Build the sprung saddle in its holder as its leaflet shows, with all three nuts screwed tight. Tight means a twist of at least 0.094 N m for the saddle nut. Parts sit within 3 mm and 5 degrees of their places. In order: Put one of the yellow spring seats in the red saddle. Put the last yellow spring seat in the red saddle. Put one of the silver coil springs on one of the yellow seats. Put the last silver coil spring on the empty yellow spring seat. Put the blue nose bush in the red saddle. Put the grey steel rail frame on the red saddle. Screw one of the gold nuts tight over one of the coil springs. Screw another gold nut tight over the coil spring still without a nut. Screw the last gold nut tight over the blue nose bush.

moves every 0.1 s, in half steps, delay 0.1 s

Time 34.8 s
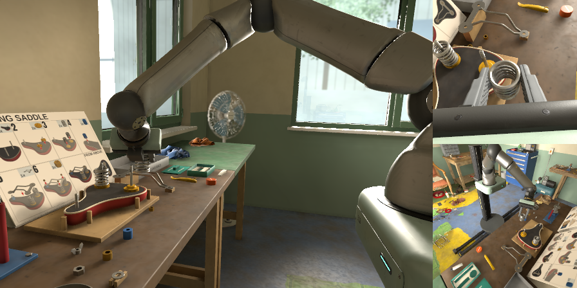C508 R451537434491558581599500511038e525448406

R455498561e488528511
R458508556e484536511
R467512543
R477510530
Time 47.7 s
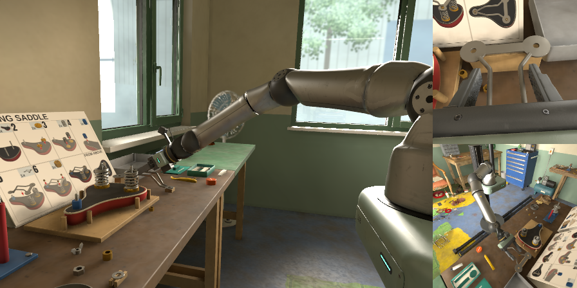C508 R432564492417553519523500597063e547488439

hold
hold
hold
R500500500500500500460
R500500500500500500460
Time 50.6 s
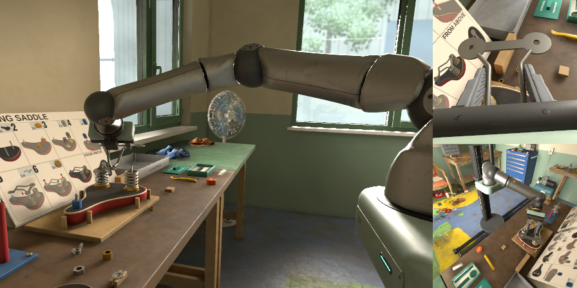C508 R426536457489553584599500513050e520477418

R493514451502536499500
R494512453500534500500
R494510456500530500500
R495508465500522500500
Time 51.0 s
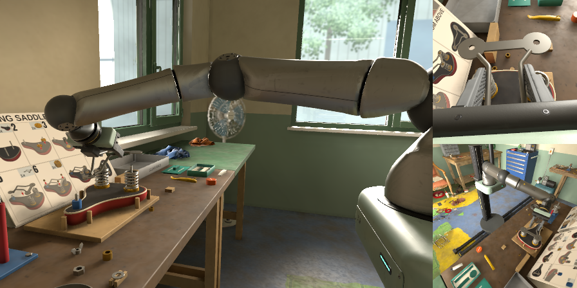C508 R425539447512553584599500486050e507486404

R496506473500516500500
R499502488
hold
hold
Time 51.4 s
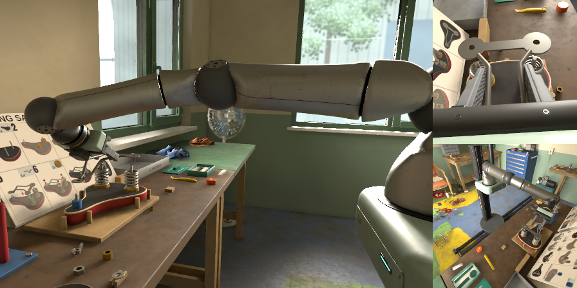C508 R424540442520553582597500476050e501491394

hold
R497514492
R497526485
R495526486502500499500
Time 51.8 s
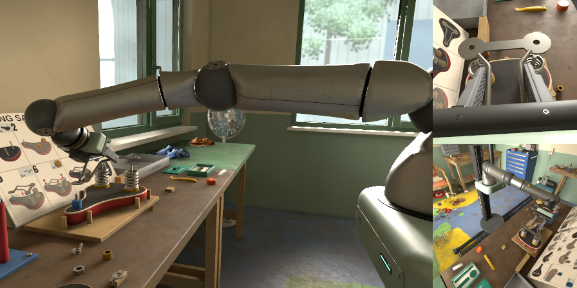C508 R424543441520553582597500476050e501491394

R497516492
R500512497
R500510500
R500510500
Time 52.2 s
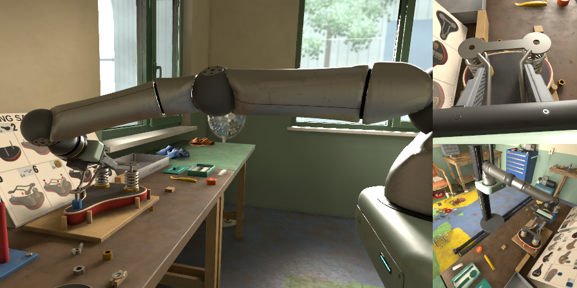C508 R424546440520552583597500476050e500494392

R500508500
R500504500
Re502508503
hold
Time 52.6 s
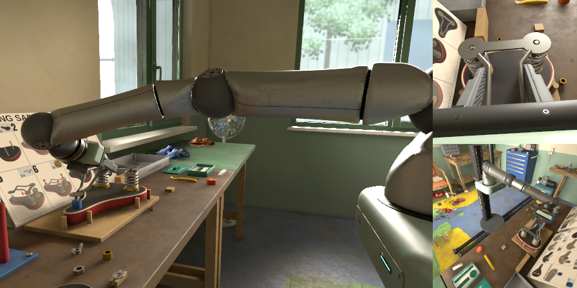C508 R423548440520553583597500477050e499495392

hold
R500508500
R500516500
R500516500
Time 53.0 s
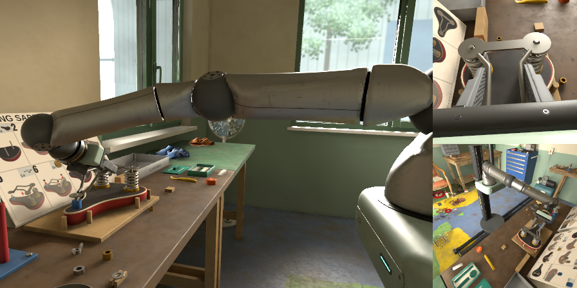C508 R423549440520553583597500476050e500497392

R500510500500500500515
R500504500500500500513
hold
hold
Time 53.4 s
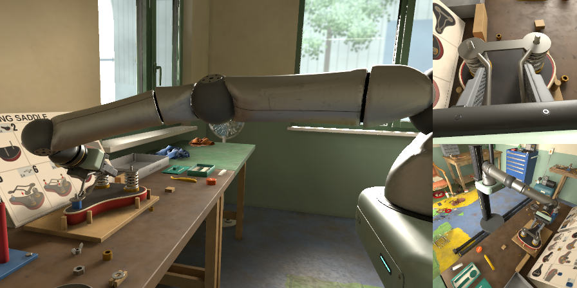C508 R423551440520553583597500476050e499498391

hold
hold
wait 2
R500484500497498500500
R499468498493494500500
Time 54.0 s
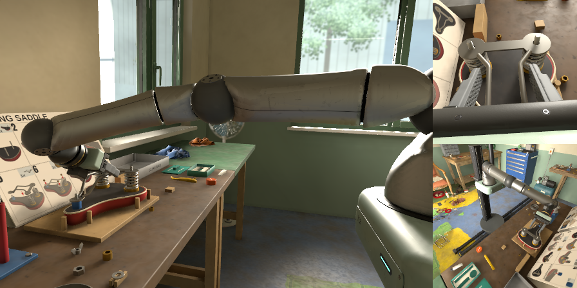C508 R423551440520552583597500476063e499498391

R497468500484488499500
R496478498478482496500
R496482498472478495500
R495480496472478495500
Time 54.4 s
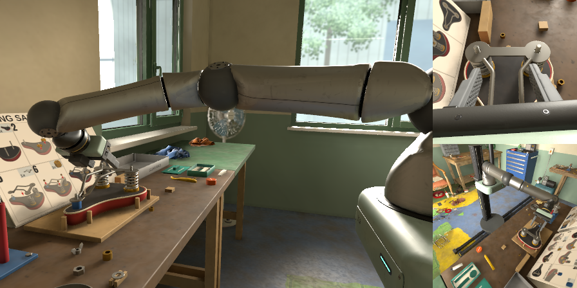C508 R423545439514561578599496485063e503490398

R495482496473478497500e527478539
R494486495473478497500
R496488498475478496500
R495490496478482496462
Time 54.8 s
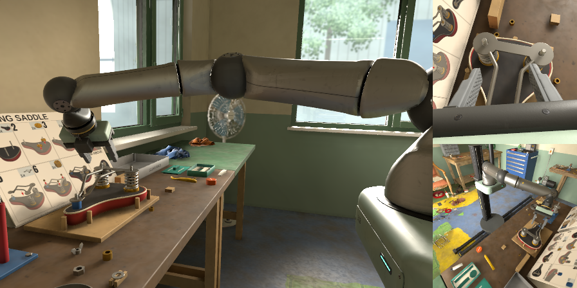C508 R422541438504575566600492504063e509484406

R493490497482486498500
R492488499487490499500
hold
hold
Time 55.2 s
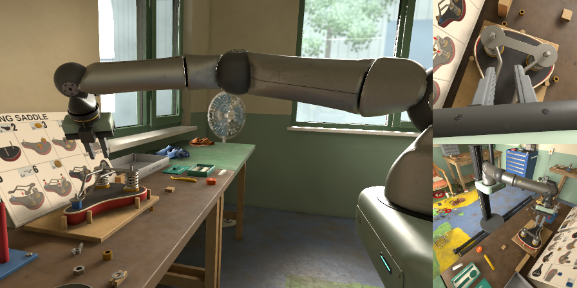C508 R420539438499584555598491516025e511482409

R500500500500500500500
hold
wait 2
B500497500
B500487500
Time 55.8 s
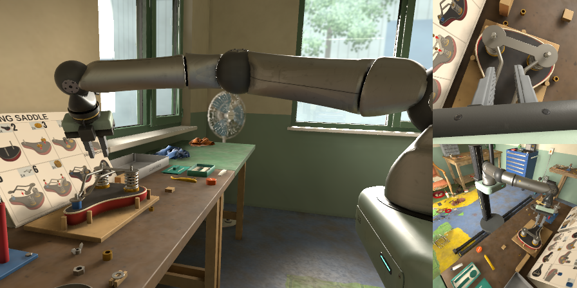C508 R420538438499584554598491517025e511482409

B500474500
B501460501
B501450501
B501443501
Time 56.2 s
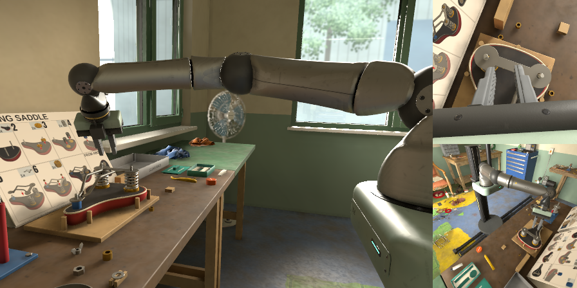C508 R423538450498584555598491517025e514482419

B501440501
B500439501
B501442501
B501449500
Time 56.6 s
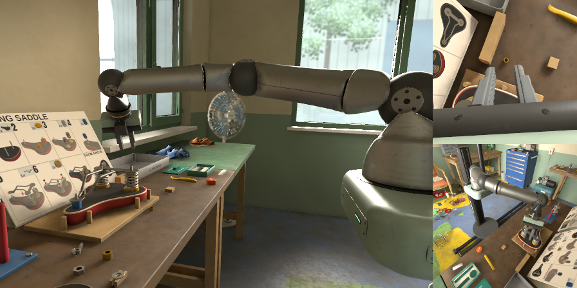C508 R429538475498584554598491517025e520482444

B500459500
B500470500
B500483501
hold
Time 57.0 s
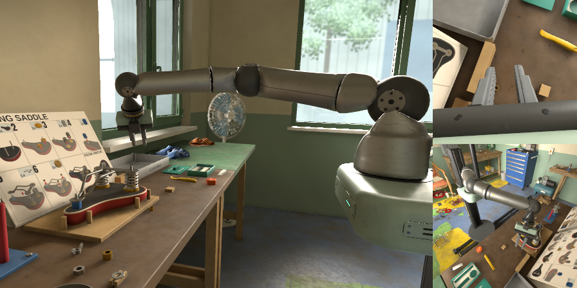C508 R433538492498584554598491517025e524482462

hold
hold
hold
hold
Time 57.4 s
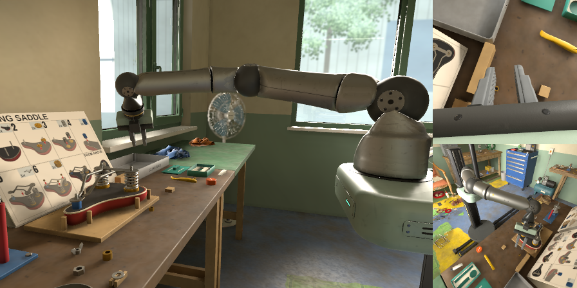C508 R433538491498584554598491517025e524482463

hold
R493516490494496499500
R489530481490492500500
R490540482483486497500
R494542487478482496500
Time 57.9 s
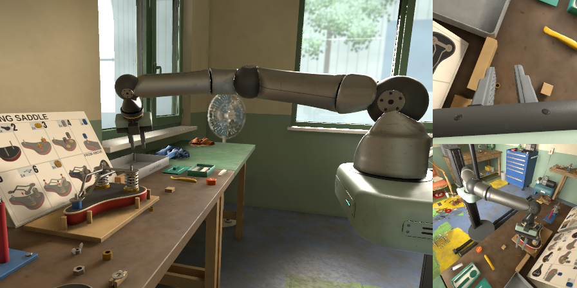C508 R432542489497586551597491520025e524484463

R496546491475480495500
R496548491473478497500
R496548488473478497500e504536509
R498550489472478495500e498540501
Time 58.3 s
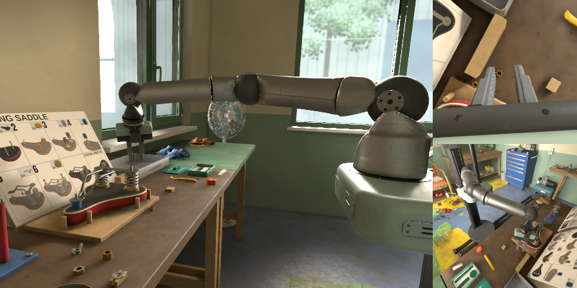C508 R431551487494594534593493536025e525489465

R498550489475480495500e492540496
R498544489479484498500
R497534492484486499500
R499524496489490498500
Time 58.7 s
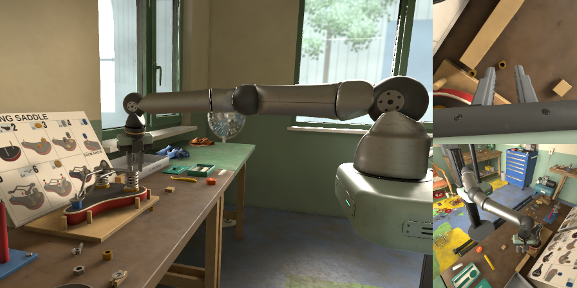C508 R430562485493599515586498550025e524497464

R501512497
hold
R500500500500500500500
hold
R500504500
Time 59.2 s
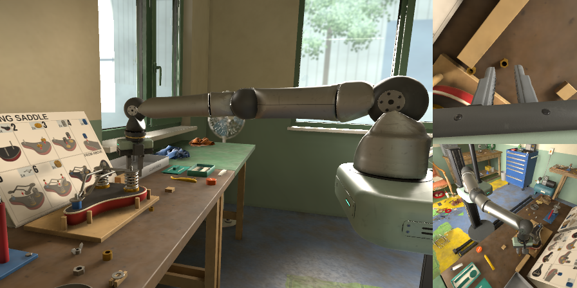C508 R430565484494599510584500554025e523499463

R500520500
R499536498500498500500
R499538498
R499534498
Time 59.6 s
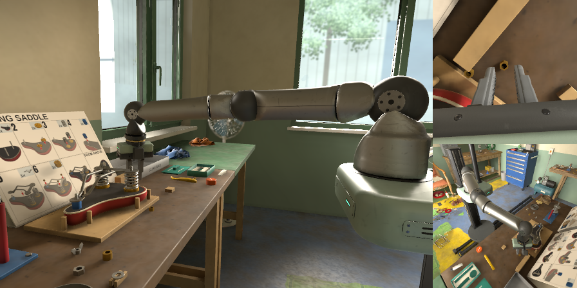C508 R430569484494599509584500555025e522502462

R500530500
R498524501
R498512501
R500504500
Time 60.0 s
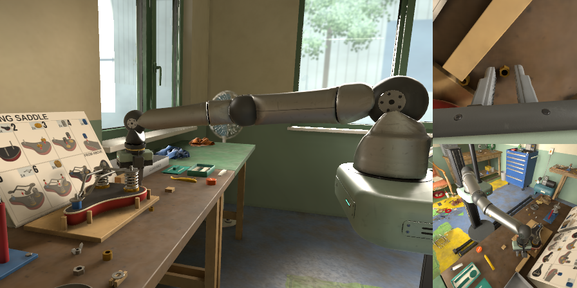C508 R430576484494599509584500555025e521505461

hold
hold
R500500500500500500493
hold
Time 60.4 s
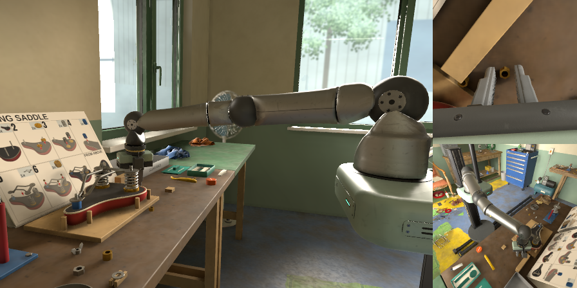C508 R430577484494599510584500555025e521505461

R500500500500500500493
hold
R500500500500500500495
hold
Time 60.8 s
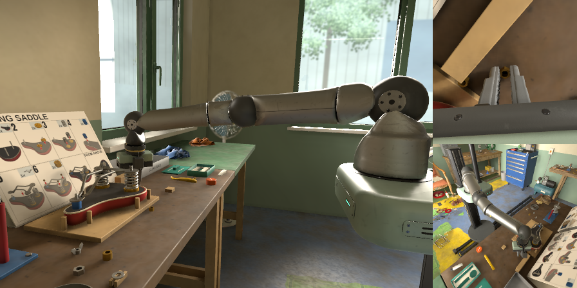C508 R430577484494599510584500555013e521505461

R500496500
R499478498500498500500
R497458495500494500500
R494434487500484500500e500470507
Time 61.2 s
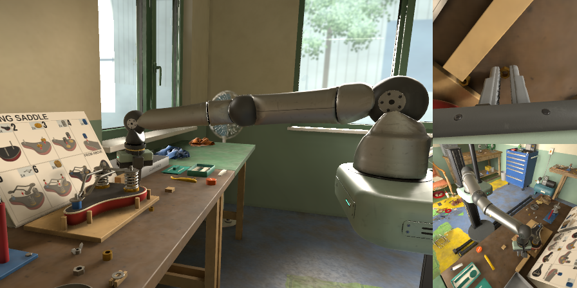C508 R430575483494599510583500555012e522504461

R490418478499476498500e500464500
R486412473499472498500e497460495
R483412468500470500500
R482422466500468500500
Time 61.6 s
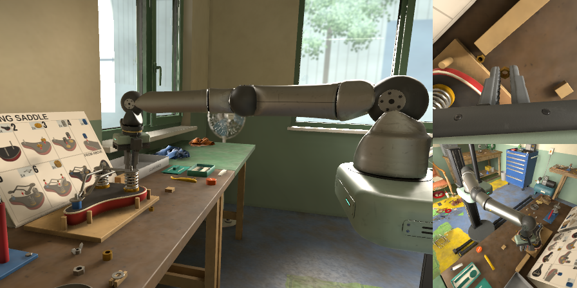C508 R428558479492599508573500568012e521496461

R480434460500468500500
R471444444500468500500
R467452435500470500500
R467468431500474500500
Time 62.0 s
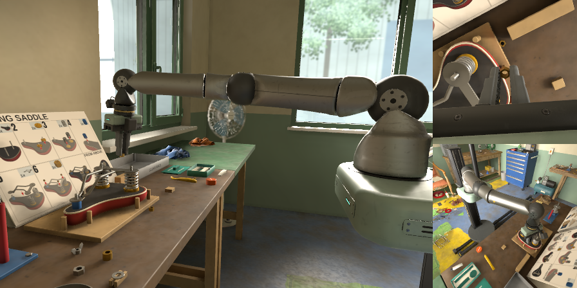C508 R423543470491599506555500584012e518488456

R469482437500478500500
R474492448500482500500
R481498465500488500500
R491500484500494500500
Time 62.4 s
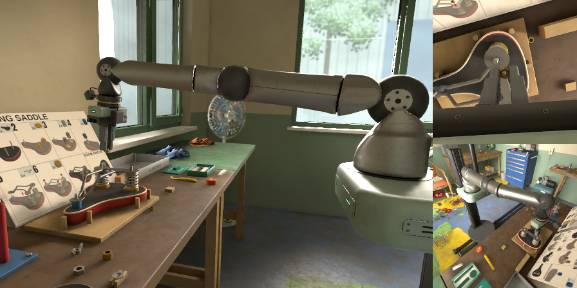C508 R416538456490599504539500592012e512486442

hold
R500500500
hold
R500502500
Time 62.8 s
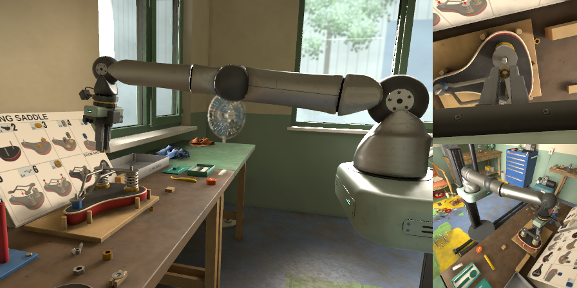C508 R415538454490599504537500593012e510486439

R497518502
R495532503
R496532501
R497524502
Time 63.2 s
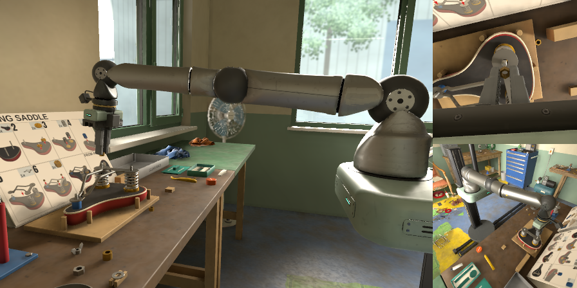C508 R414541454490599504537500593012e510488437

R498518501
R499516498
R500512500
R500512500
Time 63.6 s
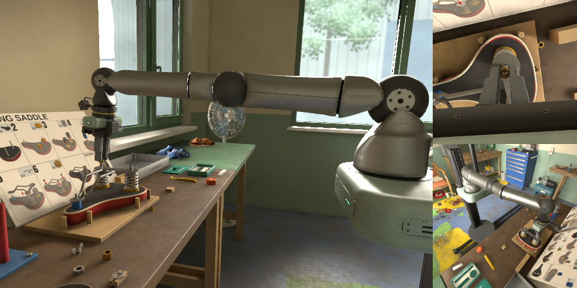C508 R414546454490599504537500593012e509490437

R500510500
R501510502
hold
hold
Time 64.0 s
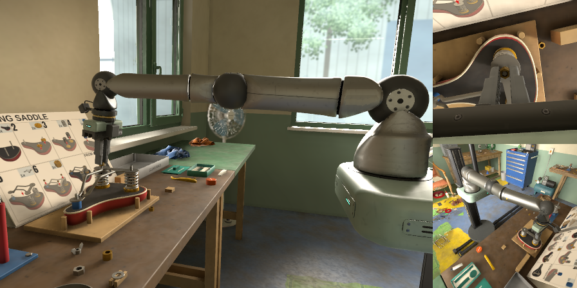C508 R414548454490599504537500593012e510492438

R500502500494546502508
R500502500491590504500e501508504
R500502500488606504500
R500502500488608504500
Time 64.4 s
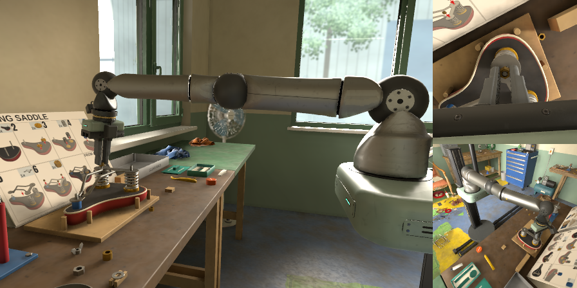C508 R414548454489599504565504576012e510492438

R500502500489608505500
R500502500489610505500
R500502500488610504500
R500502500488608504508
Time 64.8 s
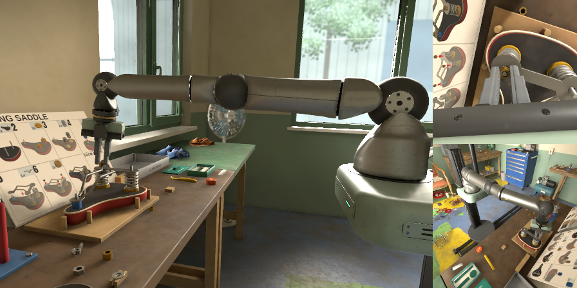C508 R414548454489599504599511503013e510492439

R500502500488608504500
R500502500488608504500e501506502
R500500500489610505500
R500500500489608505500
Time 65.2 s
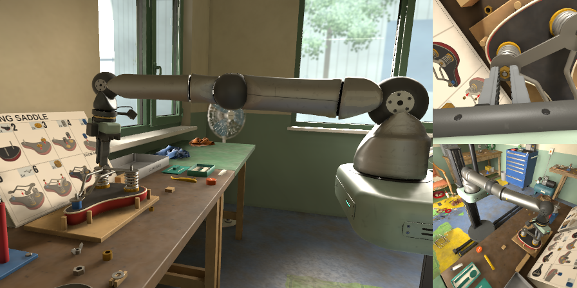C508 R414548454490599504569510428013e510492438

R500500500488608504500
R500500500488610504500
R500500500489610505500
R500500500489608505500e501506504
